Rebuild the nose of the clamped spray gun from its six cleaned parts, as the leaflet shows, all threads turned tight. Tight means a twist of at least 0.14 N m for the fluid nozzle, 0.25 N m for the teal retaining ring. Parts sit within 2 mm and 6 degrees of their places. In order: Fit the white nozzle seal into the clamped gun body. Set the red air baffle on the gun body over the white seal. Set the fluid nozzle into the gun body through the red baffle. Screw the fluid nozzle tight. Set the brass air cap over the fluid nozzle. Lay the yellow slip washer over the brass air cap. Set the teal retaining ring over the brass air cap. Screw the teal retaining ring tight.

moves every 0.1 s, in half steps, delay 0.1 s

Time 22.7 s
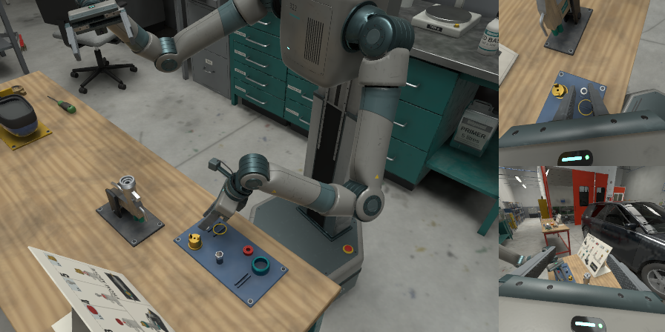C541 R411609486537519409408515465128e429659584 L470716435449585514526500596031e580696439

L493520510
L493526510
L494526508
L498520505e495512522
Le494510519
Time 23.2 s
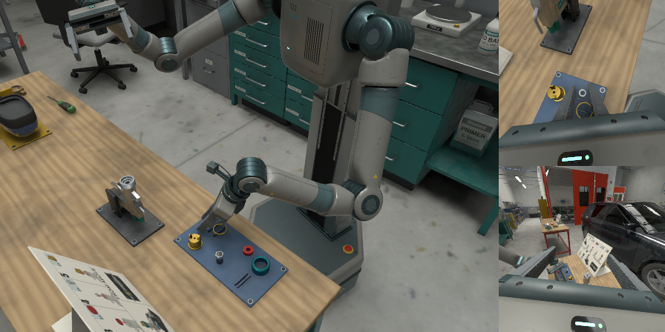C541 R411609486537519409408515465128e429659584 L468721437449585514527500596031e579698441

hold
L503500499
hold
hold
L502498501500500500497
hold
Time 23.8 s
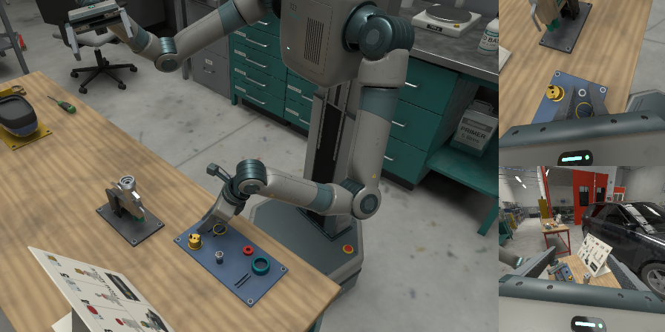C541 R411609486537519409408515465128e429659584 L469722437449585514527500596031e579699444

L502498501500500500497
hold
L500498500499500502497
hold
L502498501500500500497
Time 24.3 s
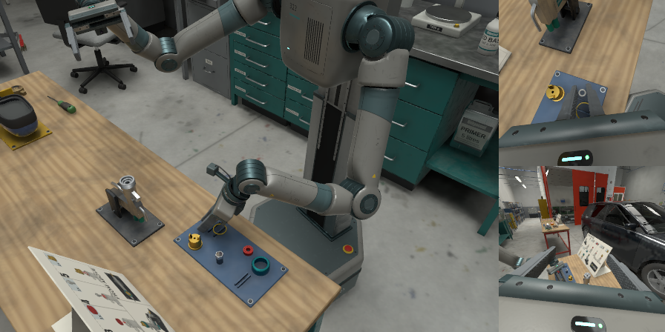C541 R411609486537519409408515465128e429659584 L468722437449585514527500596022e579699444

L502498501500500500500
L502498501500500500497
hold
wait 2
L502486501
L502470501500498500500
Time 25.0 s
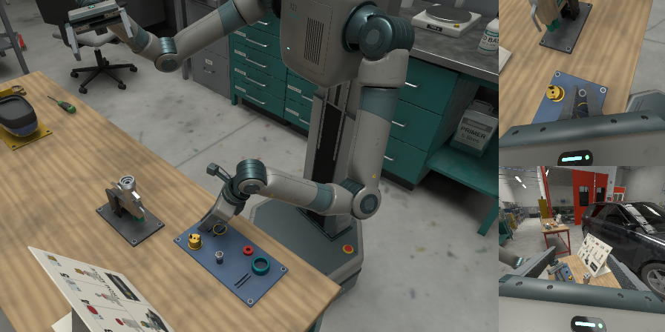C541 R411609486537519409408515465128e429659584 L468722437449585514527500596018e579699444

L494440499500492500500
L483412499500484500500
L463388499500476500500
L445376500500472500500
L428374501500470500500e358470520
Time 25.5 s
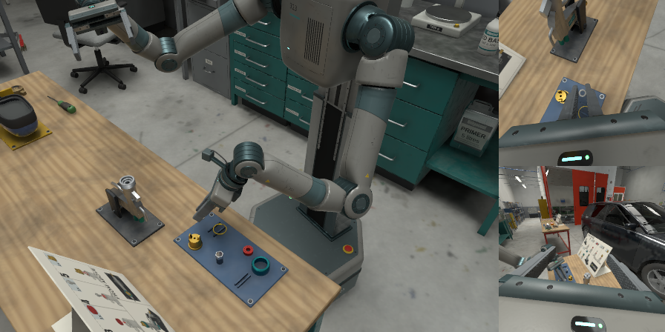C541 R411609486537519409408515465128e429659584 L465708436448585509518500598018e572697443

L414376502500468500500e333468551
L403382503500468500500e320460576
L395388504500468500500e321448585
L388398506500468500500e329434586
L385406504498468499500e340424585
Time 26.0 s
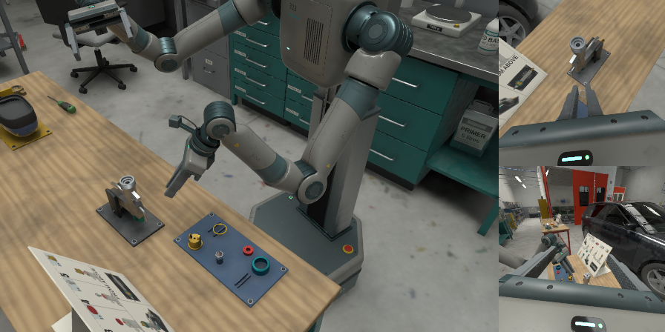C541 R411609486537519409408515465128e429659584 L447685436447585499497500600018e542691451

L382418505498468499500e357420586
L385434504498470499500e377420581
L403462503497476501500e409436573
L425488502497480501500e440458561
L454510500e472482544
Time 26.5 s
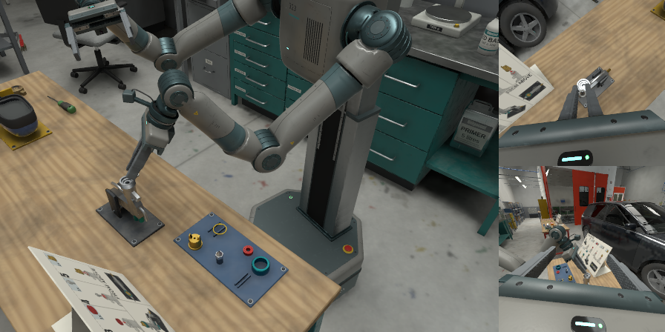C541 R411609486537519409408515465128e429659584 L424672437449585489478500597018e514676467

L479520497e492498527
L495520498499496502500e503506512
hold
hold
hold
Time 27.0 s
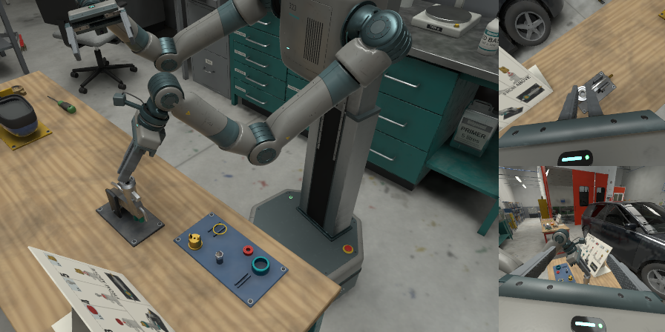C541 R411609486537519409408515465128e429659584 L420675437449585486473500596018e511674473

hold
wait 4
L503502499
L502504496
L502504496
hold
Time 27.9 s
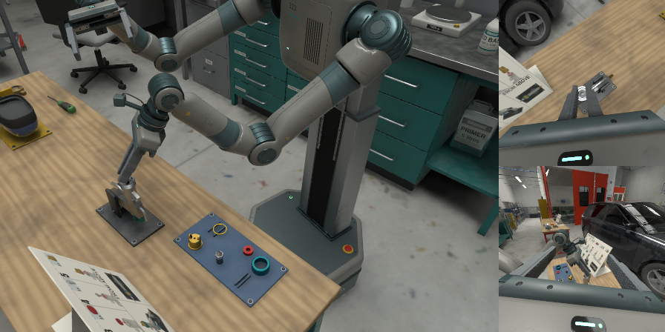C541 R411609486537519409408515465128e429659584 L420675437449585485473500596018e511675473

hold
hold
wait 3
L503498499500500500507
hold
hold
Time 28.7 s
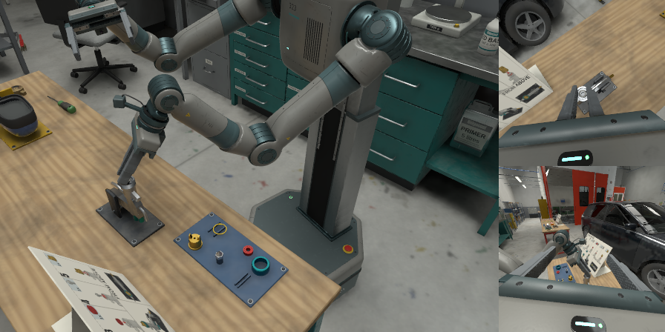C541 R411609486537519409408515465128e429659584 L420676437449585485473500596025e511675473

hold
hold
hold
L504498500500500500475
hold
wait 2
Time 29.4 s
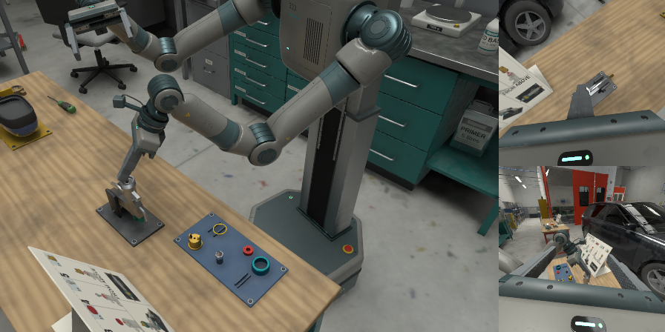C541 R411609486537519409408515465128e429659584 L420676436449585485473500596000e511675473

L504498502498500504500
L504496502499500508500
L505498502498500510500
L506502501499500508500
L504508500
L503512499
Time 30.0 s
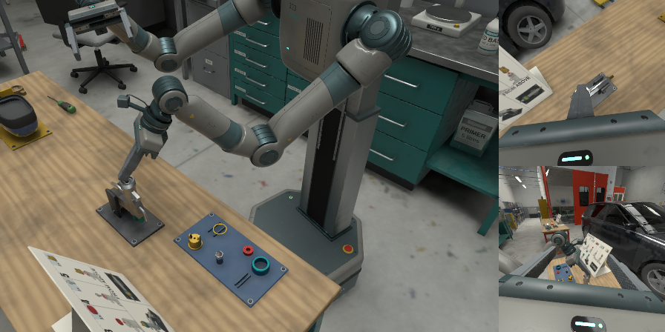C541 R411609486537519409408515465128e429659584 L420676437446583485473500596000e513677475

L501514498499500502500
L501516498
L501516498
L499520497
L499522497
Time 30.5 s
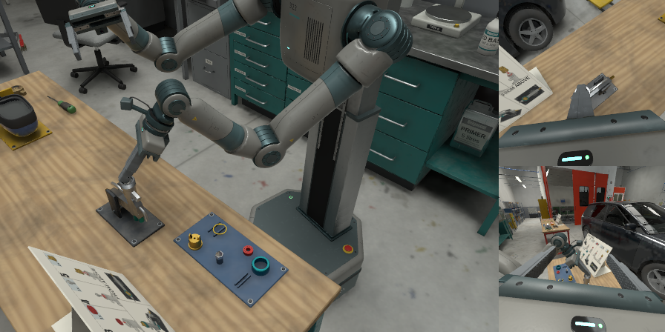C541 R411609486537519409408515465128e429659584 L420677437444581484473501596000e515678475

hold
hold
hold
L503510499
L504498500
L504484500
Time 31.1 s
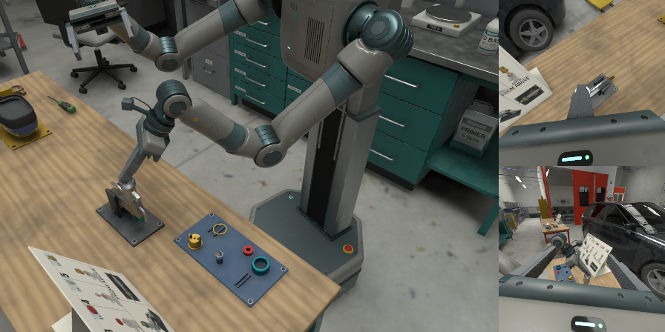C541 R411609486537519409408515465128e429659584 L420677437444581484473500596000e515679475

L509470500
L524470495e495492487
L546478490500498500500e508506486
L577500479501496498500e531528485
L603520469501492498540e549544487
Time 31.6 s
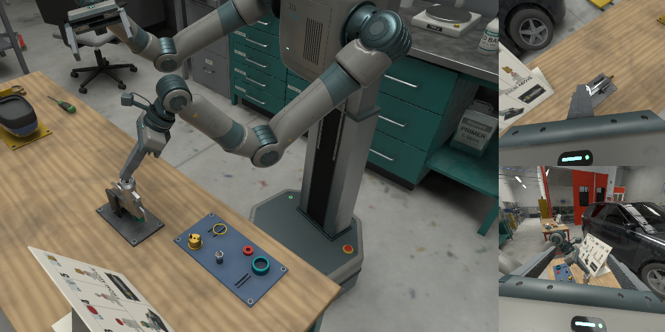C541 R411609486537519409408515465128e429659584 L422674436445582484473500596000e514678474

L624536463501492498500e563556495
L634544458501490498500e564558517
L639550458502490496500e568558523
L640554459502490496500e573558519
L640558459502490496500e579556513
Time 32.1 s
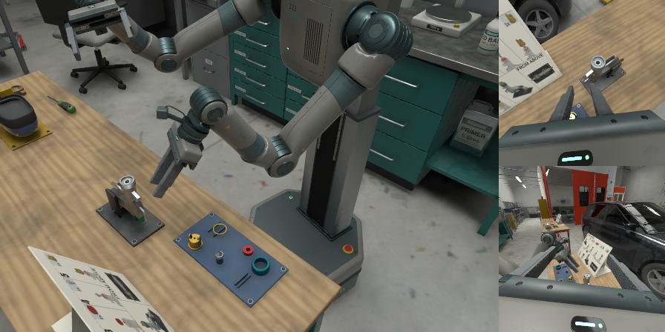C541 R411609486537519409408515465128e429659584 L445680430446582482468500595040e525688475

L640560459502490496500e578554521
L639564458502490496500e574548530
L638566460500490496500e579546528
L635570461500490496500e588546523
L632574462500488496500e597546518
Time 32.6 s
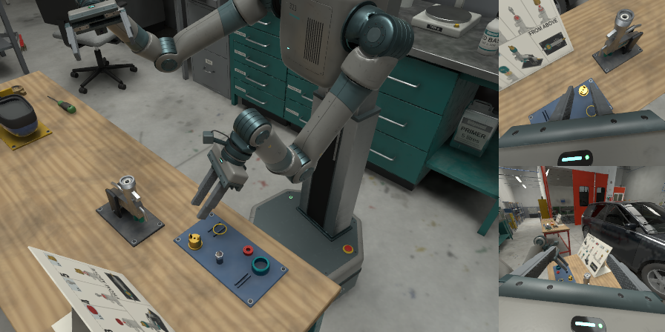C541 R411609486537519409408515465128e429659584 L471692422449583479462500592040e541699480

L625580463502488496500e600542520
L615584467501490498500e601538525
L593582473501492498500e588530528
L568576480501494498500e570522529
L540562489e548514525
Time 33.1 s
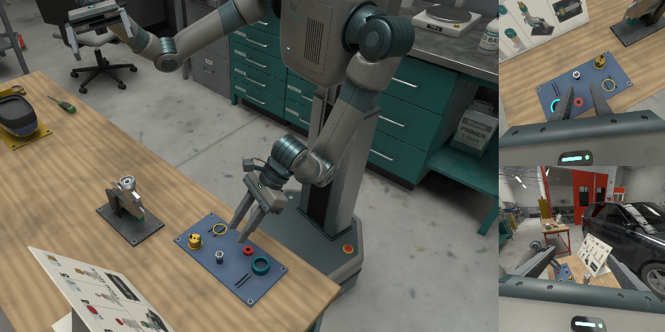C541 R411609486537519409408515465128e429659584 L495708415452584476455500589040e560707485

L520546494
L510528498
L504512500500498500500
hold
hold
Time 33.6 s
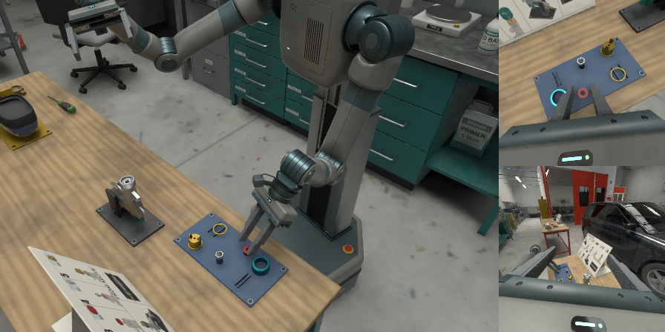C541 R411609486537519409408515465128e429659584 L500717414453585475454500589040e567709489

hold
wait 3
L500506500
L500512500
L502518501
L503518499
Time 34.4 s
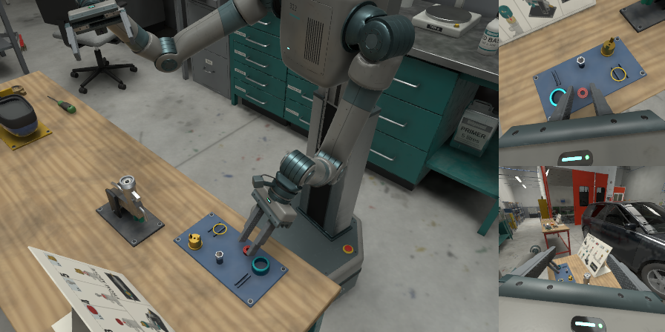C541 R411609486537519409408515465128e429659584 L500718414453585475453500588040e567709490

hold
hold
hold
L502500501
L502500501500500500482
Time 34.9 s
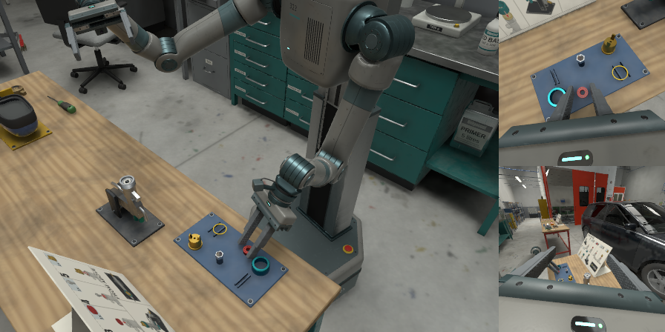C541 R411609486537519409408515465128e429659584 L500720414453585475453500588040e568709491

hold
hold
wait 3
L502486501500500500504
L500470500500502500500
L485442504500506500500e470492465
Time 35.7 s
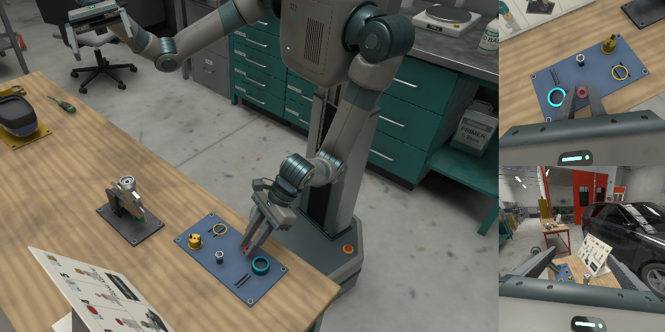C541 R411609486537519409408515465128e429659584 L500720414453585475453500588026e568709491

L467420512500512500500e451484448
L438404521500518500500e426476439
L414398528500522500500e407466439
L394402532500524500500e404460434
L382406535500524500500e440460393
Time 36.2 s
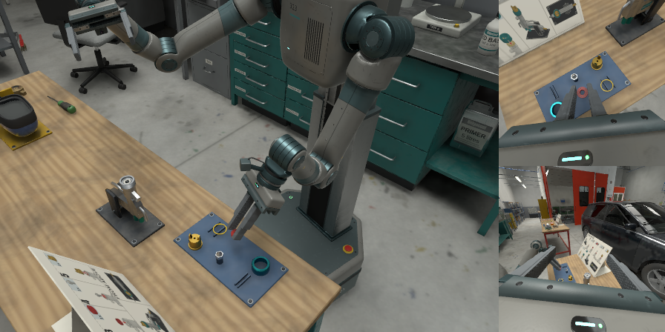C541 R411609486537519409408515465128e429659584 L489704417451585480462500592026e558706483

L378414538500524500500e466456365
L378420540500526500500e466450363
L375428541502526501500e443442396
L372430542501526503500e417436435
L368432542501524503500e395432476
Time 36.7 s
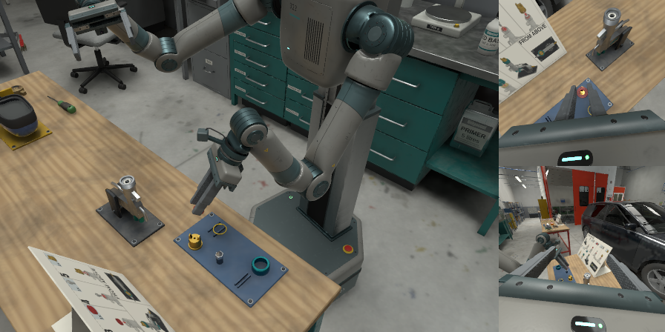C541 R411609486537519409408515465128e429659584 L465688424449585487478501597026e547697461

L365434543501524503500e381430513
L364436545501524503500e375424530
L364440545499526502500
L372446542499524502500
L381454537499522502500
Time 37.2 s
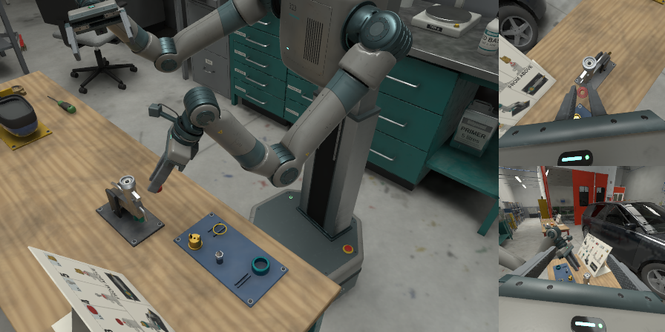C541 R411609486537519409408515465128e429659584 L438676432448585497494500600026e525683460

L403468532499518502500
L426482524501512503500
L456500516499508502500
L479510508
L495512502
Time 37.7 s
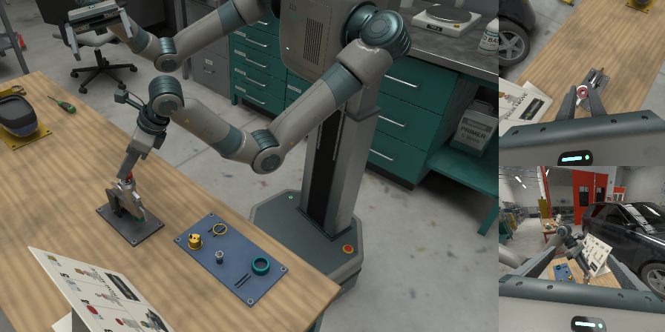C541 R411609486537519409408515465128e429659584 L421671438447585502505500600026e513672462

hold
hold
hold
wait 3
L505498498
hold
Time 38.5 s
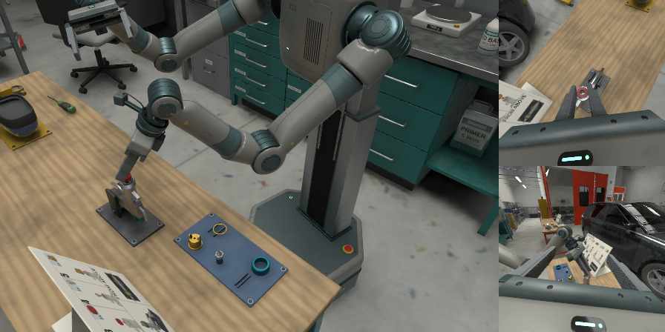C541 R411609486537519409408515465128e429659584 L420673438447585502505501600026e513673462

hold
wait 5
L503504499
L503510499
L503514499
L503514499
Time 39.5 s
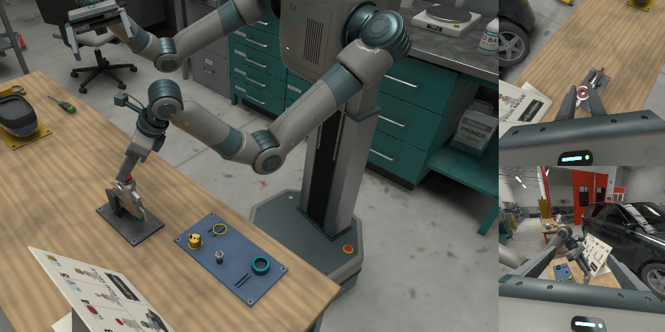C541 R411609486537519409408515465128e429659584 L420674437447585502505501600026e513673462

hold
hold
hold
L503500499500500500512
hold
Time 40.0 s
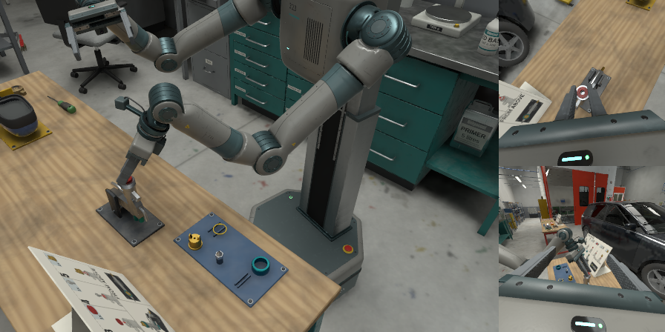C541 R411609486537519409408515465128e429659584 L420675437447585502505501600026e514674463

hold
hold
L504492500
L504484500
L512482497501502498500
L526484490500508496500e501490474
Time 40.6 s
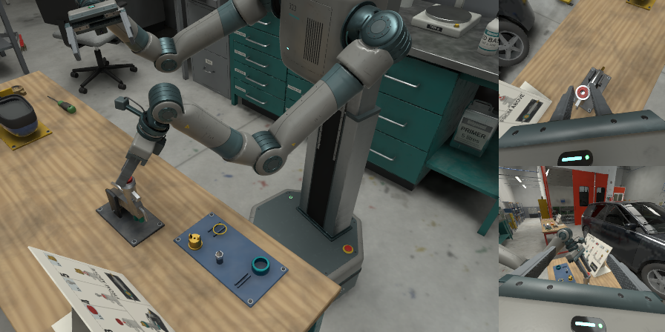C541 R411609486537519409408515465128e429659584 L420675437447585502505501600038e514674463

L549496478500514489500e511494461
L569508467498520484500e523498449
L586520459497524481494e548498412
L602530451496528479500e581494361
L618540445494532473500e607486331
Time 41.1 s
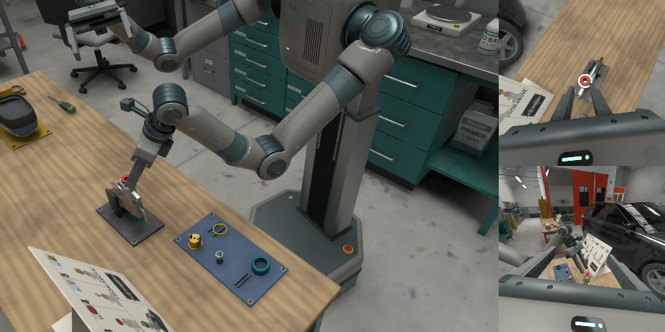C541 R411609486537519409408515465128e429659584 L429675433454588506514501599032e517673455

L630550439493536471500e617476333
L633556436494538469500e617470353
L632558438493538471500e617462368
L630560437491538472500e617454377
L628566438488538473500e619444384
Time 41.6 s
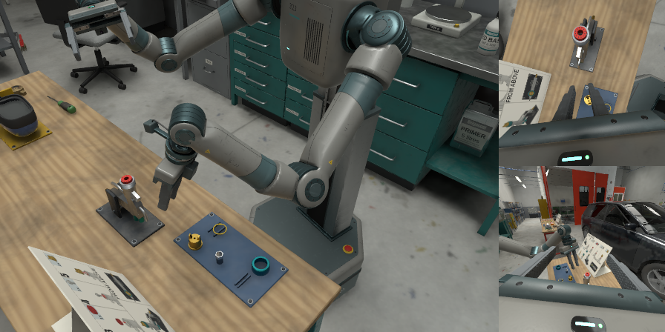C541 R411609486537519409408515465128e429659585 L452684422472596510537501593032e539670425

L625570439486538472500e615436393
L617576442485536474500e605430406
L605578446486534477500e588440429
L584578458489530480500e562464458
L559570471489524484500
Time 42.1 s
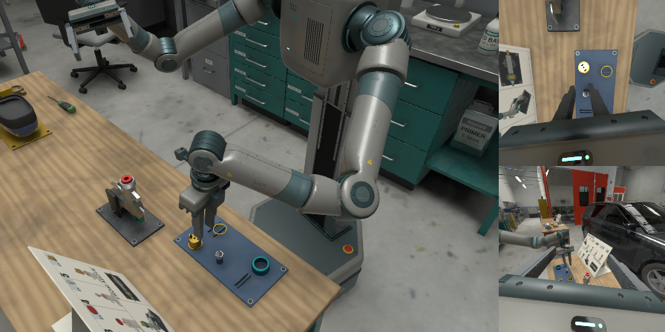C541 R411609486537519409408515465128e429659584 L475698410492600504559501580032e561658405

L533556484494516489500
L517540492
L505524498
hold
hold
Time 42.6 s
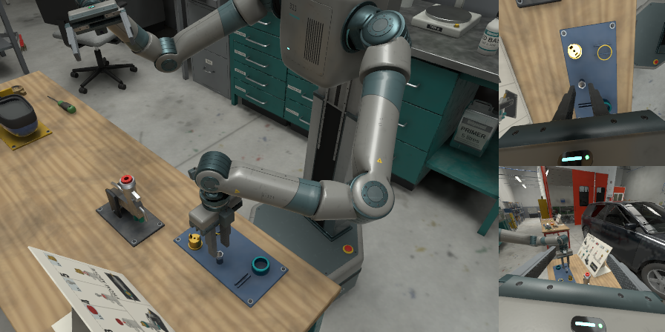C541 R411609486537519409408515465128e429659584 L483710406500600501568499573032e567657403

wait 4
L501496503
hold
hold
L501498503
hold
hold
L501506503
L501514503499502502500
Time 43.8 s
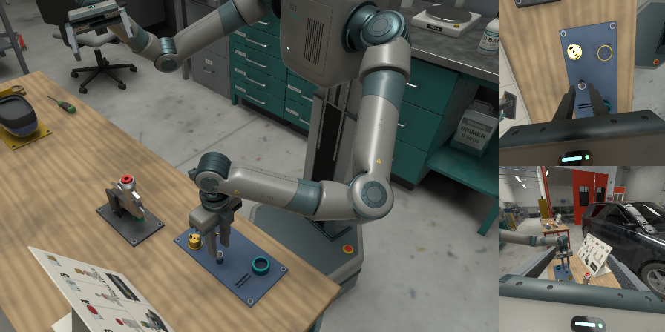C541 R411609486537519409408515465128e429659584 L483710407500600501568500573032e566658403

L501526503
L501532503
L502530501
L502524501
hold
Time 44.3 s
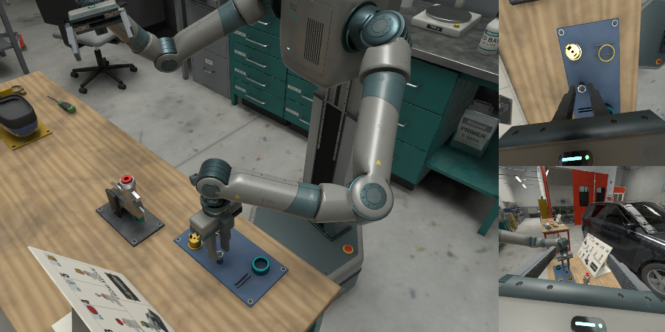C541 R411609486537519409408515465128e429659584 L482715407500600500569500573032e567660404

hold
L501500503
L501500503500500500481
hold
L502498501
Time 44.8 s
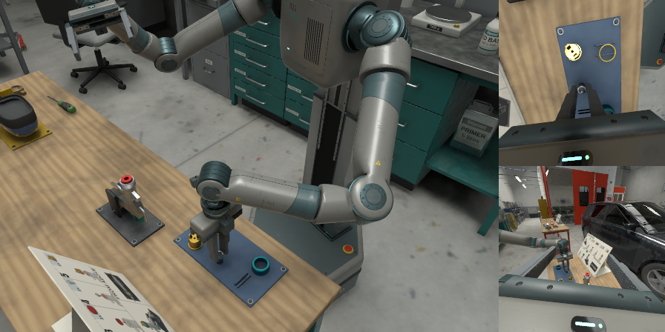C541 R411609486537519409408515465128e429659584 L482717407499600500569500573018e567660405

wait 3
L502486501500500500504
L502472501
L502452501
L498434504
L487416510498502499500e469452482
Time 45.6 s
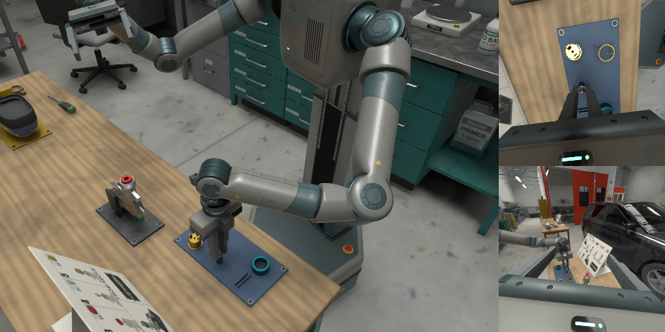C541 R411609486537519409408515465128e429659584 L482714407500600500569500573018e567659404

L470402518498504499500e451432476
L445396530500506500500e429412478
L425396541500506500500e410406487
L408402551501506498500e393406501
L399408556500506500500e385408513
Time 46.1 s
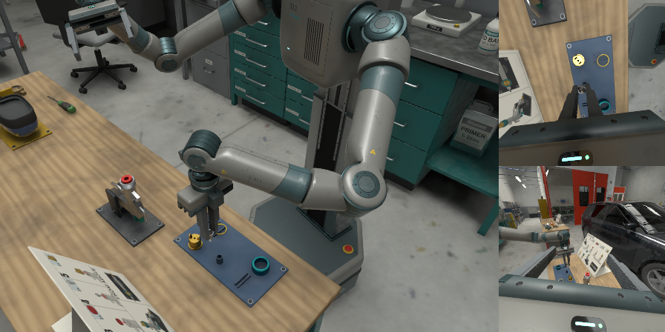C541 R411609486537519409408515465128e429659584 L475696410500600500570500571018e558647400

L393414560500506500500e382412525
L388420560501506503500e380424539
L386426561501506503500
L383430562499506502500
L382434564499506502500
